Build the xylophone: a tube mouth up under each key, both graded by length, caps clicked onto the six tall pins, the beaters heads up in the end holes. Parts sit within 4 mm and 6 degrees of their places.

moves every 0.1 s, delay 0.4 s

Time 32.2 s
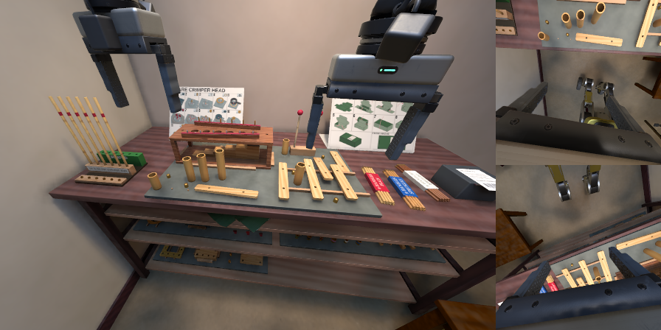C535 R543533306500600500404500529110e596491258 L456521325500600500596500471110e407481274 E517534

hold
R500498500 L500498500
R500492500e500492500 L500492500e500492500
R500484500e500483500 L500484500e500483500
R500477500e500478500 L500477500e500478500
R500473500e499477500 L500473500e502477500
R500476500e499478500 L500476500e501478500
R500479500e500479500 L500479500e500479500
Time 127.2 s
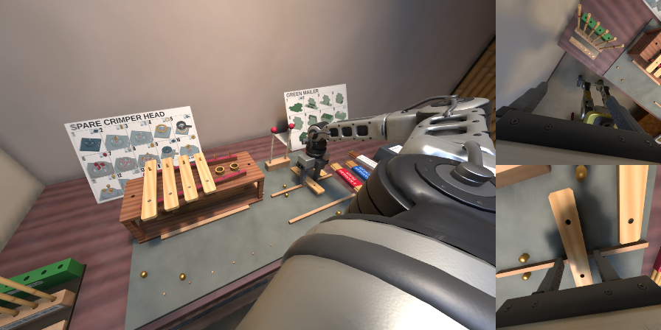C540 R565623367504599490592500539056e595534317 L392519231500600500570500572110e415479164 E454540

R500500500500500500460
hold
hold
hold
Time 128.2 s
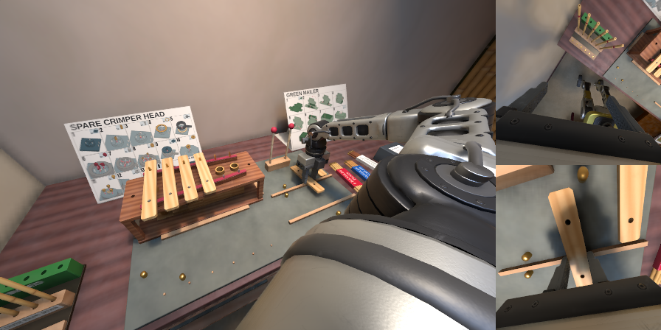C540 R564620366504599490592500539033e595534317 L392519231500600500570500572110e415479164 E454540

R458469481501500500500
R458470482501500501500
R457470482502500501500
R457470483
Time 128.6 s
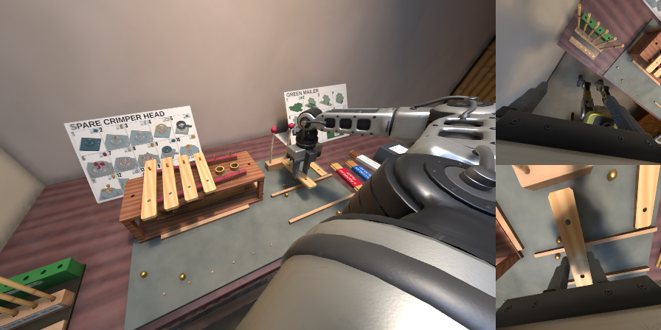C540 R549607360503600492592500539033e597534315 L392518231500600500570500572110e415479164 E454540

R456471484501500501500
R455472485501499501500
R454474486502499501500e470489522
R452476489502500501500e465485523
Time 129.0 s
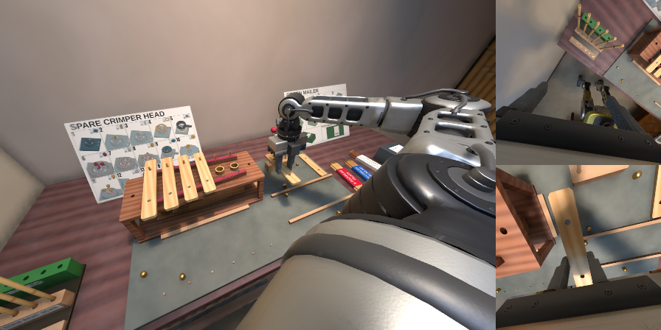C540 R533595353503600494592500539033e593533319 L392518231500600500570500572110e415479164 E454540

R450481493502500501500e459483523
R448486498
R447492503501500501500
R449499507501500501500
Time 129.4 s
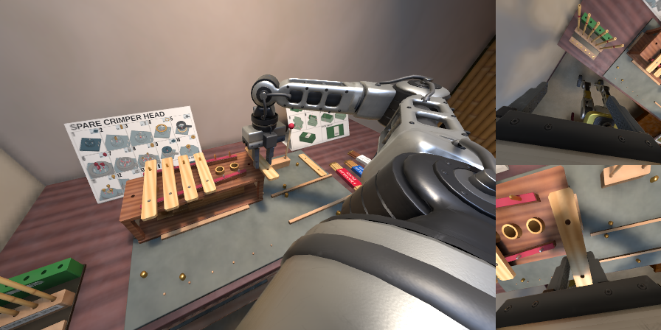C540 R511582346502600497592500539033e582530329 L392519231500600500570500572110e415479164 E454540

R463510506
R479517504501500501500
R492513502
hold
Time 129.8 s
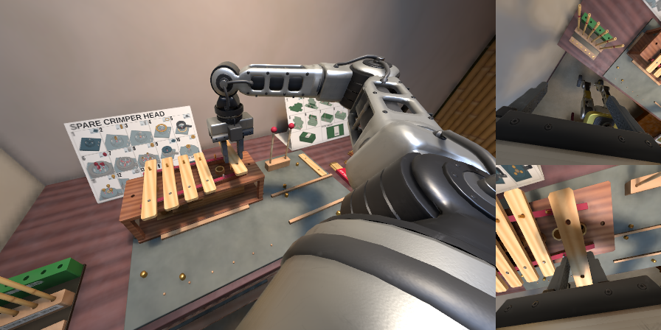C540 R491576345501600499592500539033e562523338 L392519231500600500570500572110e415479164 E454540

hold
hold
R501502501
R501505501501500500500
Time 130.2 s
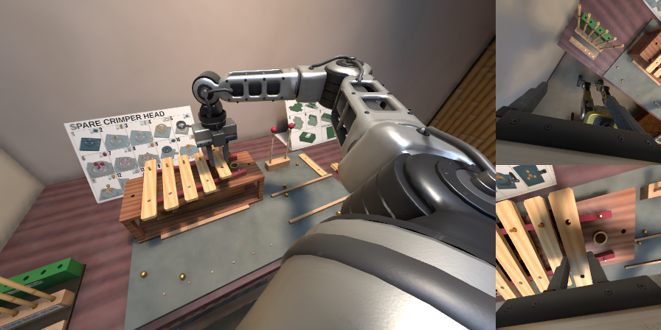C540 R480581347500600500592500539033e552523341 L392518231500600500570500572110e415479164 E454540

R500508500
R500509499
R500509500
R501510500
R500511500
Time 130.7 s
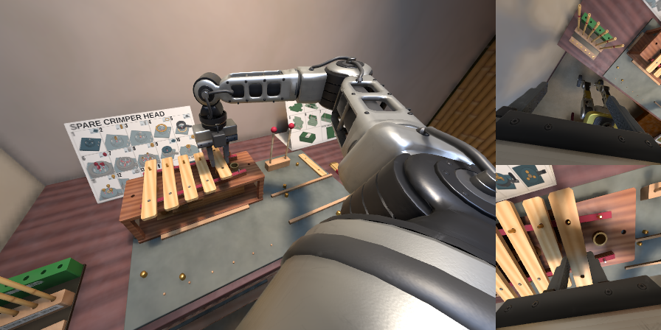C540 R480582347500600500592500539033e552524341 L392519231500600500570500572110e415479164 E454540

R500510500
hold
hold
R500500500
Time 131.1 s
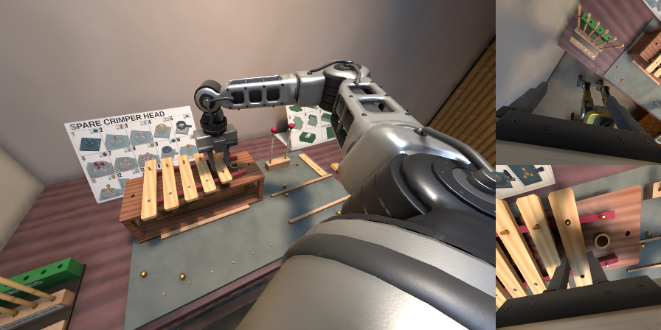C540 R480586347500600501592500539033e552525341 L392519231500600500570500572110e415479164 E454540

hold
R500500500500500500510
R500500500500500500509
hold
hold
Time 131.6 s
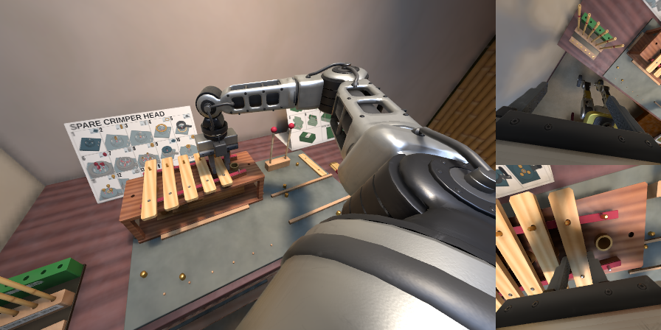C540 R480589347500600501592500539033e552526341 L392519231500600500570500572110e415479164 E454540

R500498500
R501486501
R504474502e505489498
R517471508
R532476515500500499514
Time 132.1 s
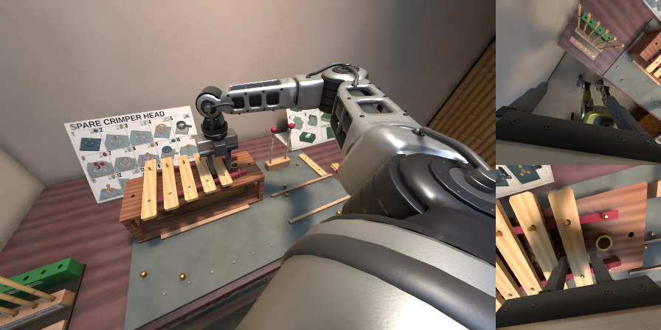C540 R480589347500600501592500539042e552526341 L392519231500600500570500572110e415479164 E454540

R541492521
R545508523
R547516523
R547517523500500500500
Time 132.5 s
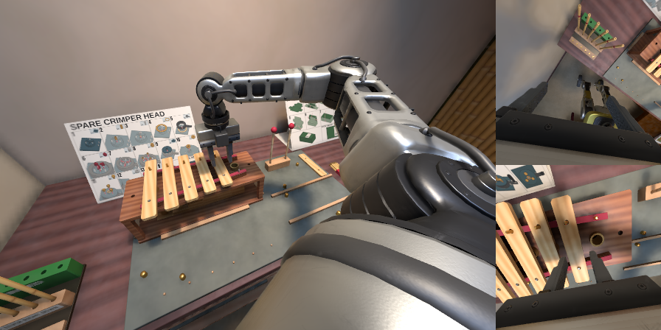C540 R482582348500600501592500539042e555523340 L392519231500600500570500572110e415479164 E454540

R546517523
R546517523
R546517522
R546516523500500500500
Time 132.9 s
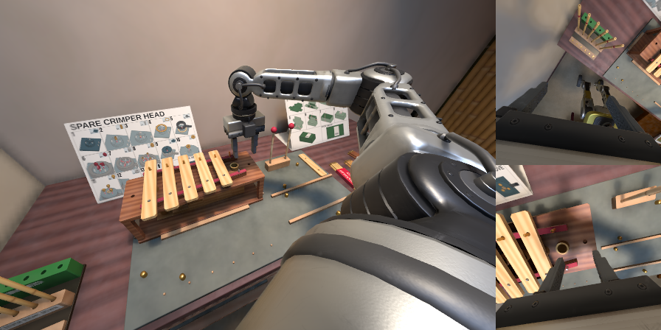C540 R502581358501600501592499539056e571526335 L392519231500600500570500572110e415479164 E454540

R546516523
R546516523
R546517523
R546517523
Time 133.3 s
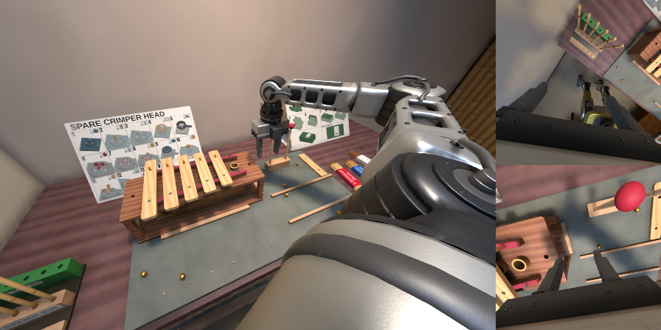C540 R520588367500600500592500539056e583530328 L392519231500600500570500572110e415479164 E454540

R546516523
R546516523
R546516523
R545517522
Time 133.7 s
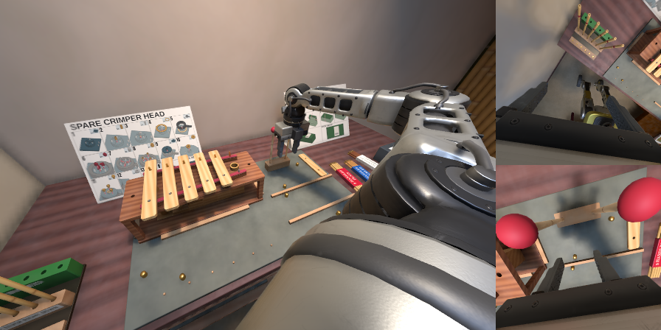C540 R540595377500600500592500539056e589532323 L392519231500600500570500572110e415479164 E454540

R542522521500500500500
R537527519
R525527513
R512525506e486503511
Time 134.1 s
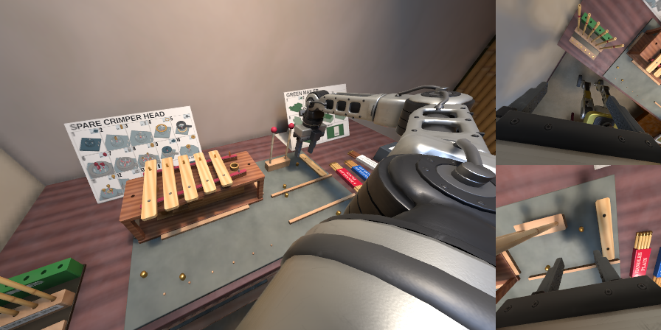C540 R563603388500600500592500539056e589533323 L392519231500600500570500572110e415479164 E454540

R504515502
hold
R500501500
hold
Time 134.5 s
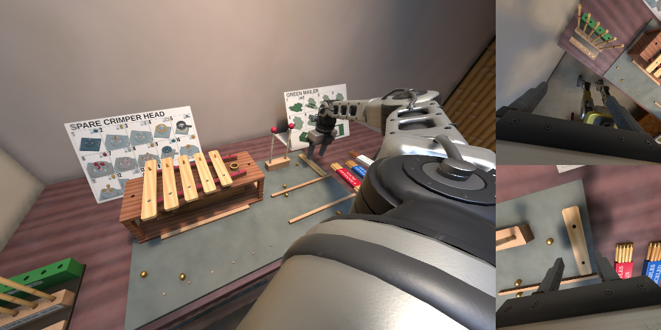C540 R578613396500600499592500539056e583534328 L392519231500600500570500572110e415479164 E454540

hold
R498509498
R497518496
R498520497
R500515499
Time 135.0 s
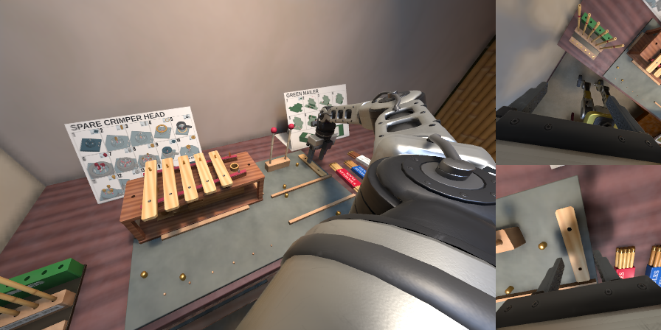C540 R579618396500600500592500539056e580535330 L392519231500600500570500572110e415479164 E454540

R500508500
hold
hold
R500500500500500500460
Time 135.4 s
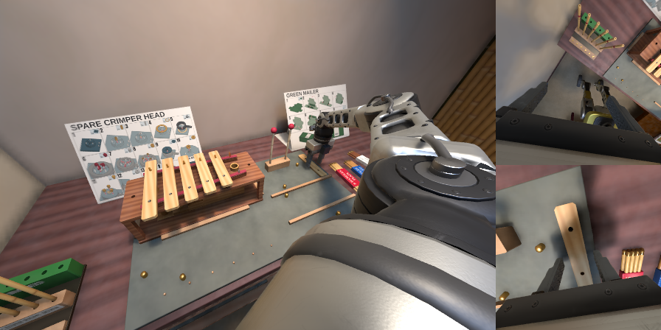C540 R578624395500600500592500539056e579537331 L392519231500600500570500572110e415479164 E454540

R500500500500500500460
R500500500500500500460
R500500500500500500490
R500500500500500500490
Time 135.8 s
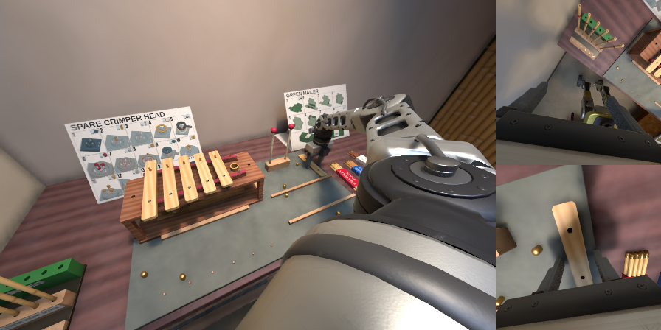C540 R578626395500600500592500539056e578538331 L392519231500600500570500572110e415479164 E454540

R500500500500500500490
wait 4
R498490498
R495478493
R487469482
R480465473
R477463469e532499470
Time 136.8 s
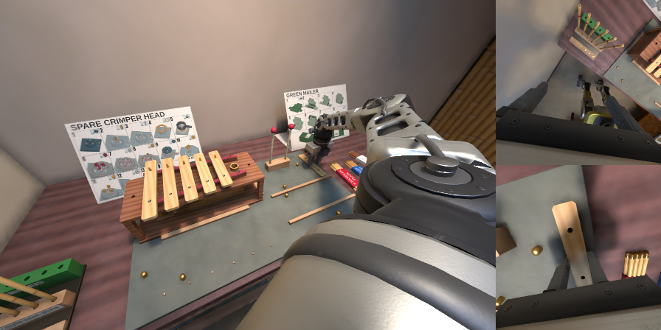C540 R578626395500600500592500539033e578538331 L392519231500600500570500572110e415479164 E454540

R476462468e525505473
R474462468
R472464469
R468467470
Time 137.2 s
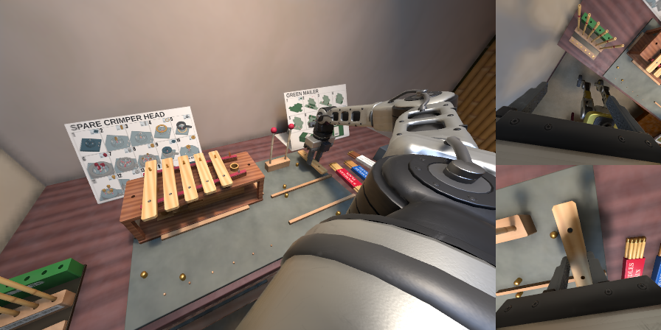C540 R573614388500600500592500539033e589533323 L392519231500600500570500572110e415479164 E454540

R464469471
R460473473
R456476476
R452481480
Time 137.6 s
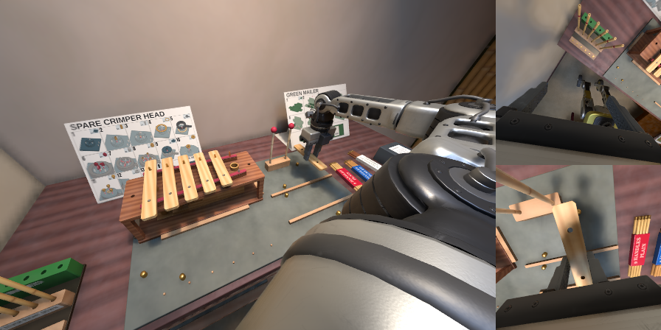C540 R562597375500600501592499539033e599534313 L392519231500600500570500572110e415479164 E454540

R449486483
R447491486
R445495490
R445498493
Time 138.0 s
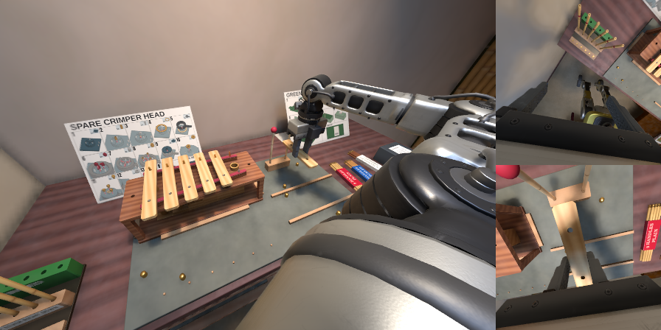C540 R546585364500600501592499539033e598534314 L392519231500600500570500572110e415479164 E454540

R445499494e461490527 Le500500499
R445500494e457488525
R448500495
R458503496
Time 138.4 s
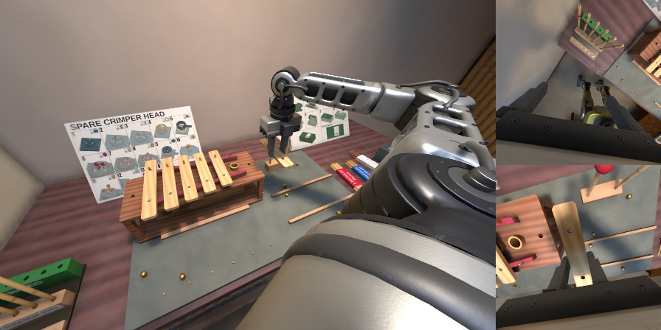C540 R523580357501600500592499539033e587531325 L392519231500600500570500572110e415479164 E454540

R470504497
R485503498
hold
R500500500
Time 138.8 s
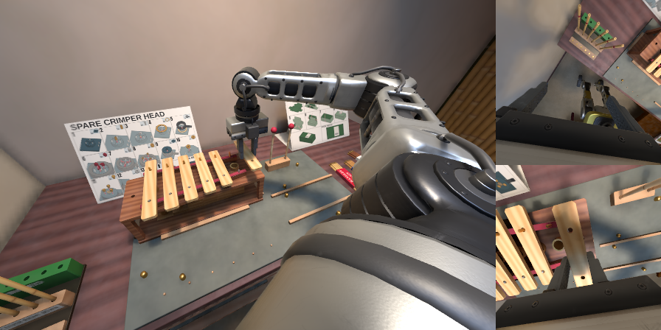C540 R499580355501600500592499539033e569527336 L392519231500600500570500572110e415479164 E454540

hold
hold
R501502500
R501504500
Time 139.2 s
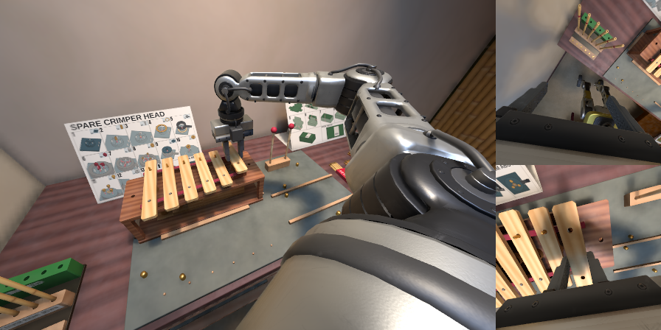C540 R491582354500600500592500539033e562526339 L392519231500600500570500572110e415479164 E454540

R501507500
R500509500
R500510500
R500510500
R500510500
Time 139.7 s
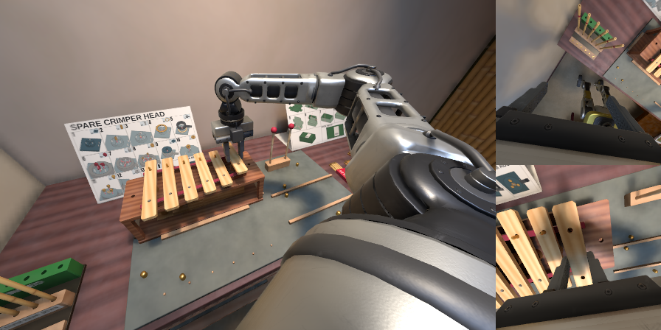C540 R491583354500600500592500539033e562527338 L392519231500600500570500572110e415479164 E454540

R500509500
R500506500
hold
hold
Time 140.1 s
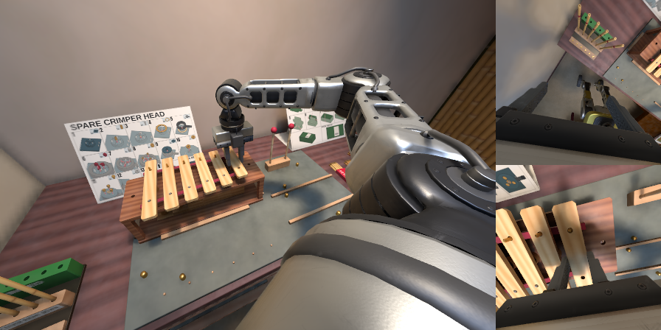C540 R491587354500600500592500539033e562528339 L392519231500600500570500572110e415479164 E454540

R500500500500500500510
R500500500500500500509
hold
R500500500
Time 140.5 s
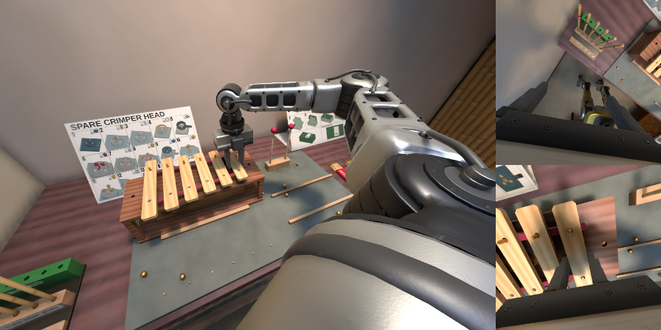C540 R491589354500600500592500539033e561529339 L392519231500600500570500572110e415479164 E454540

R500493500
R501480500500499500500
R508469501501498500500
R520464502501497500500
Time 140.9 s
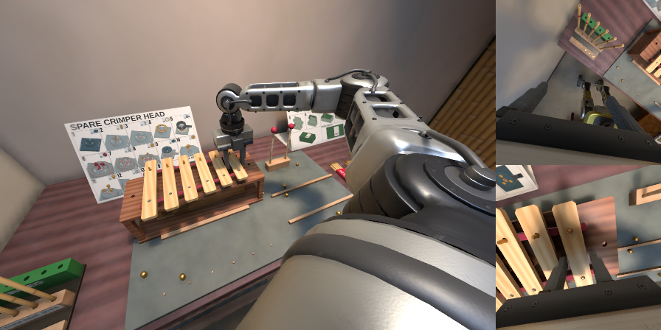C540 R491589354500600500592500539042e562529339 L392519231500600500570500572110e415479164 E454540

R533471504501497500494
R544486507501496500500
R548501513501495500500
R547510520501495501500
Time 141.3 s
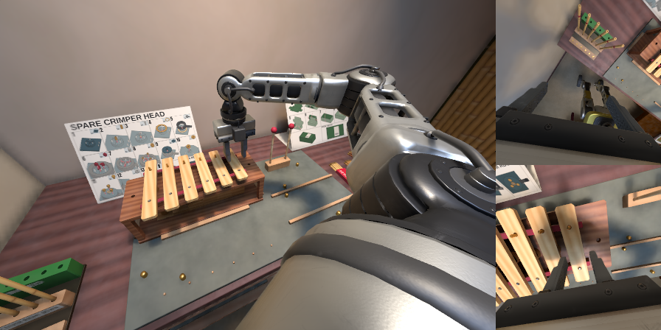C540 R494580354500600501591500541042e563527338 L392519231500600500570500572110e415479164 E454540

R543515525501495501500
R541516528501495500500
R540517529501494500500
R539518530502494501500
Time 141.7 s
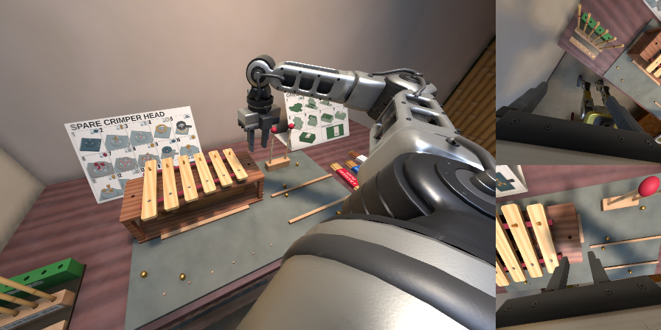C540 R510574358500600502589499546036e577528332 L392519231500600500570500572110e415479164 E454540

R538519531502494501500
R537520532502494501500
R536520532502494501500
R536520532502494501500
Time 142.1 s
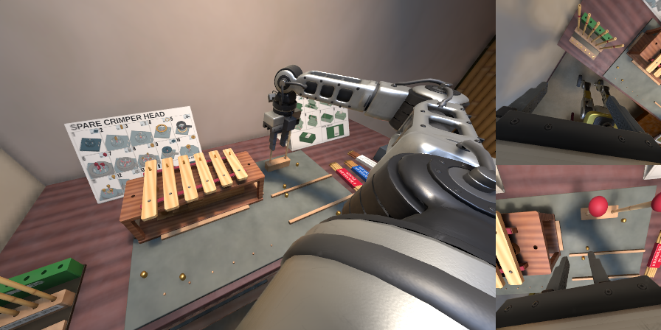C540 R530582371498600503584500554036e587531325 L392519231500600500570500572110e415479164 E454540

R534524530501495501500
R531530527501495500500
R524538522502495500500
R517544516502496501500
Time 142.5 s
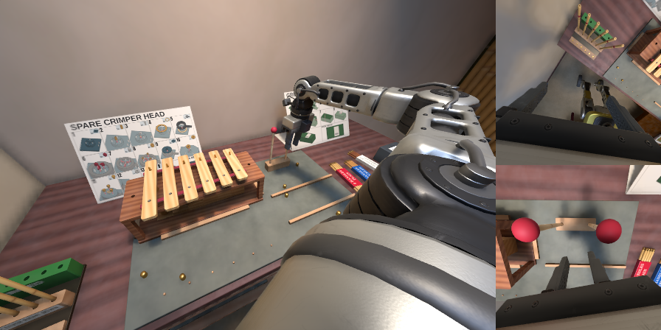C540 R547591385496600505579500561036e590532322 L392519231500600500570500572110e415479164 E454540

R510543509501497501500
R504535504501498500500
R500522501e492502507
R499509500e497498504
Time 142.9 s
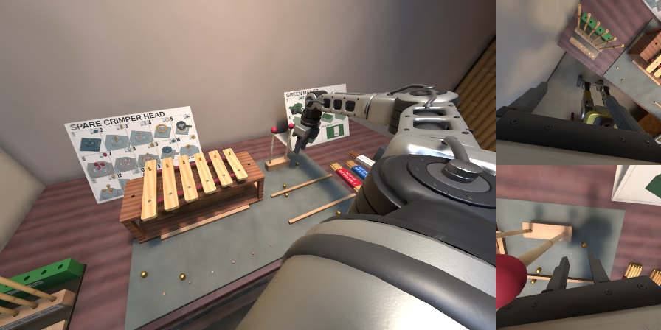C540 R558603394494600506575500566036e587533325 L392519231500600500570500572110e415479164 E454540

hold
R500500500
hold
R500504500
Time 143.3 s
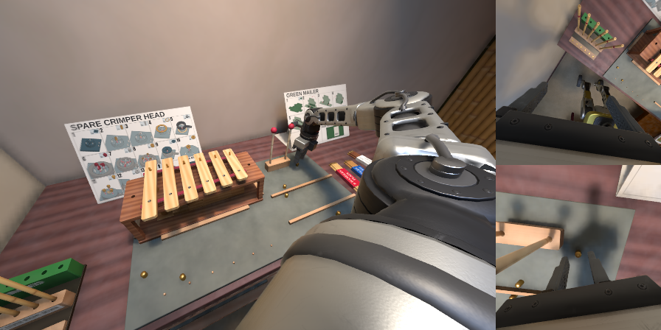C540 R561618397494600507573500569036e582535329 L392519231500600500570500572110e415479164 E454540

R499511499500499500500
R499516499
R500515500
R500510500
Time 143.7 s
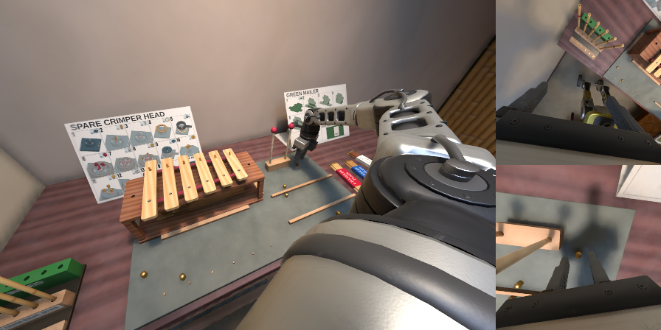C540 R561618397494600508573500568036e581535329 L392519231500600500570500572110e415479164 E454540

R500504500
R500501500
hold
hold
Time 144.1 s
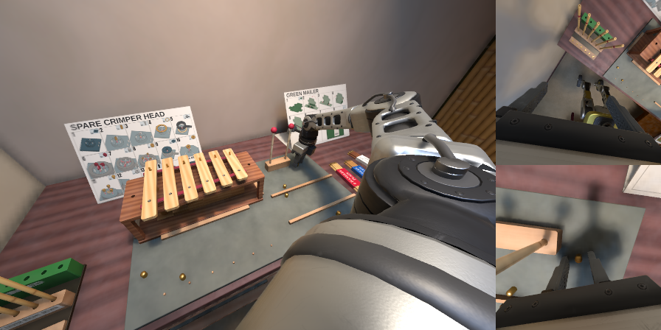C540 R561624397494600507572500569036e579536330 L392519231500600500570500572110e415479164 E454540

R500500500500500500464
hold
hold
hold
hold
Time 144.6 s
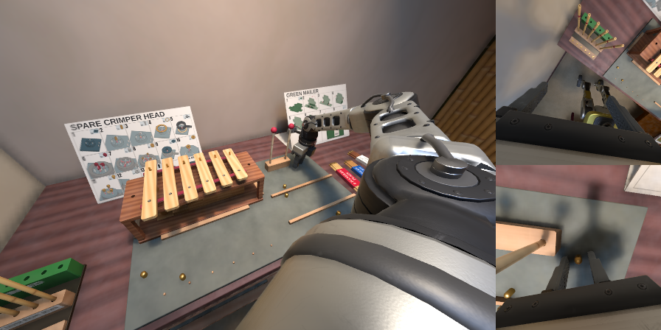C540 R561625397494600507572500569036e579536331 L392519231500600500570500572110e415479164 E454540

hold
R500488500
R499475500500501500500
R496461497500502501500
R493452493499503500500
R488449488499504500500
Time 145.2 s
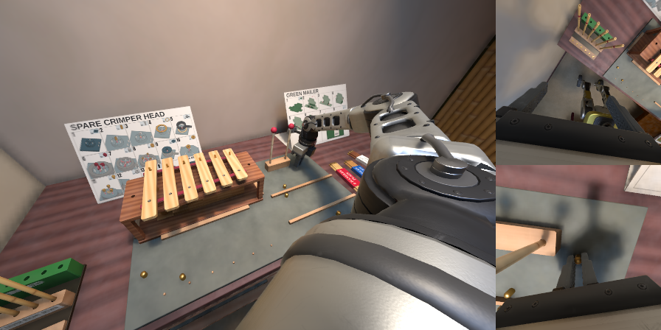C540 R561625397494600507572500569013e579536331 L392519231500600500570500572110e415479164 E454540

R482452482500505500500
R475458476500506500500
R470463473499506500500
R464470473499506500500
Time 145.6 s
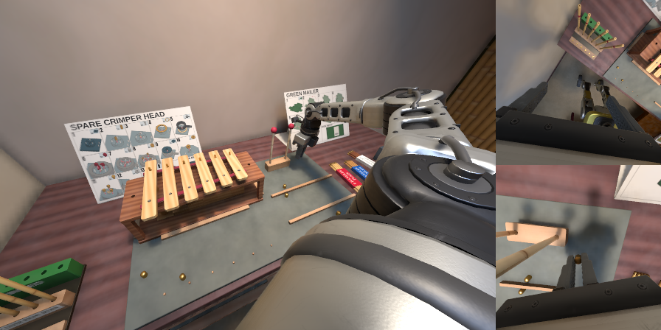C540 R559610395493599507574500567013e585533326 L392519231500600500570500572110e415479164 E454540

R458476474499506500500
R452481476499507500500
R449486479499507500500
R447491483500506500500
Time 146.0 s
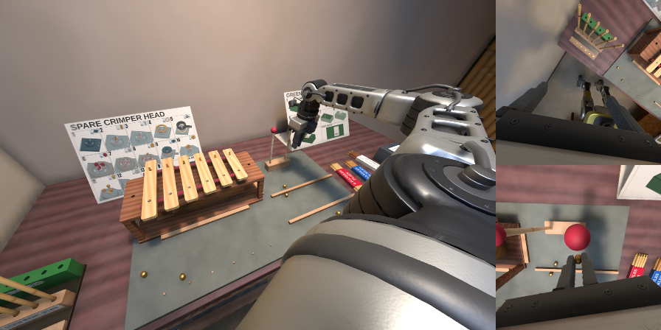C540 R549591386494599508579500561013e591532321 L392519231500600500570500572110e415479164 E454540

R446495486500506501500
R446498488500506501500e467491521 Le500500501
R446500489499506500500e463489521
R445499490500505500500e459491520
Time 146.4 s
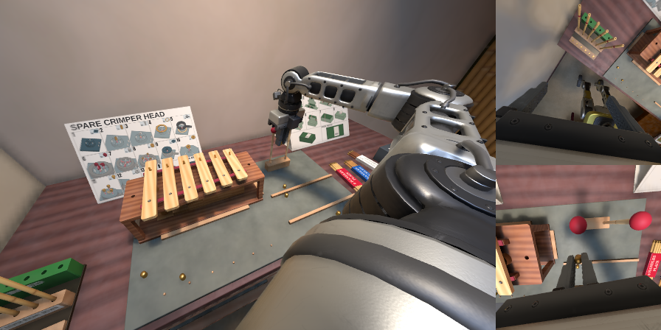C540 R529582376495600509585500552013e587531325 L392519231500600500570500572110e415479164 E454540

R447501490500504501500e458493517
R457502492500503501500
R470504494500502500500
R485503497
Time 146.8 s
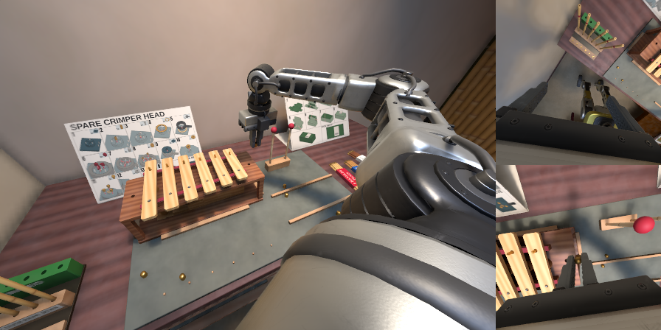C540 R506580370496600509589500545013e573528334 L392519231500600500570500572110e415479164 E454540

hold
R500500500500500501500
hold
hold
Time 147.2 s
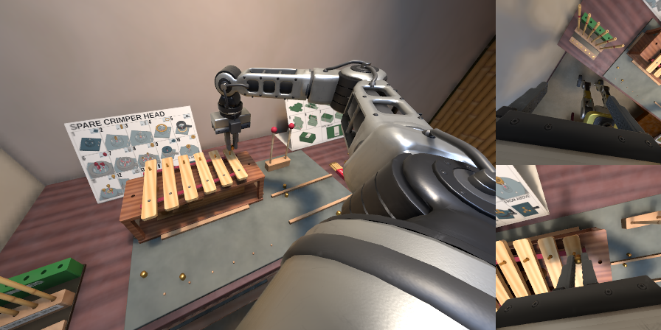C540 R487581367496600509591500540013e558525340 L392519231500600500570500572110e415479164 E454540

R500502500
R501505500
R501507500
R501507500
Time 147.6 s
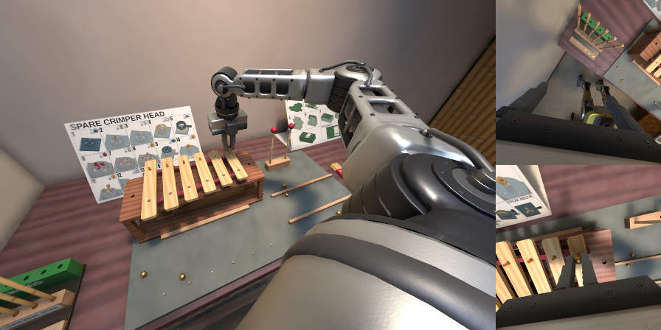C540 R486581366496600509592500540013e557525340 L392519231500600500570500572110e415479164 E454540

R500508500
R500508500
hold
hold
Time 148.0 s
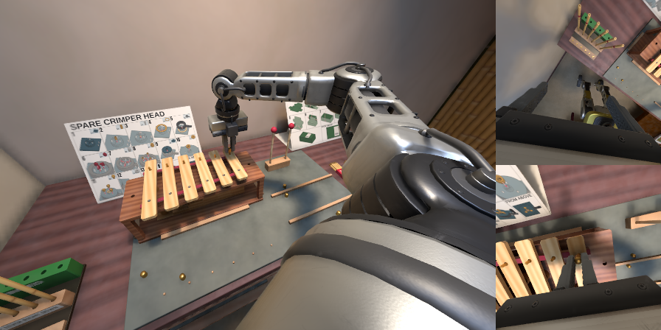C540 R486583366496600509592500540013e557526340 L392519231500600500570500572110e415479164 E454540

R500502500500500499511
hold
R500501500500500500500
hold
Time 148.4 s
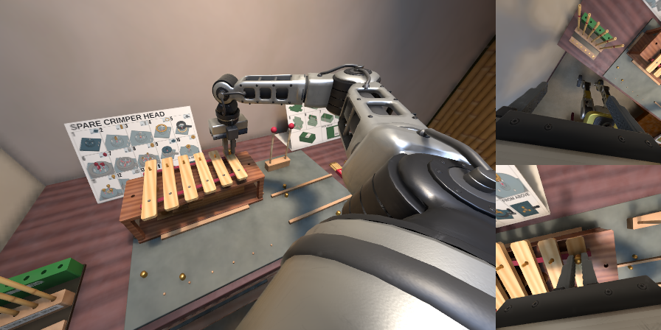C540 R486585366496599509592500540013e557527340 L392519231500600500570500572110e415479164 E454540

R501493500
R502480500
R512477495
R529486488499500500500
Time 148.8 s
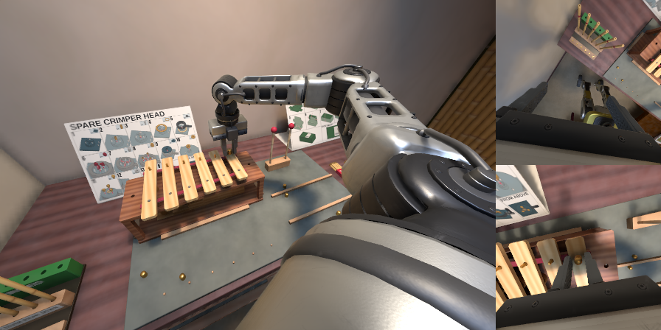C540 R486586366496600509592500540024e557527340 L392519231500600500570500572110e415479164 E454540

R542501484498500500512
R546513483
R546519483499500499500
R546521483498500498500
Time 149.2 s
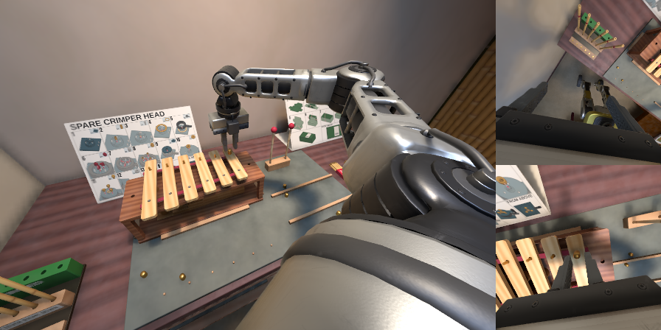C540 R488580366496599509592500540024e560525339 L392519231500600500570500572110e415479164 E454540

R546521483
R547521483498500499500
R547521482
R546521482498500499500e533508462
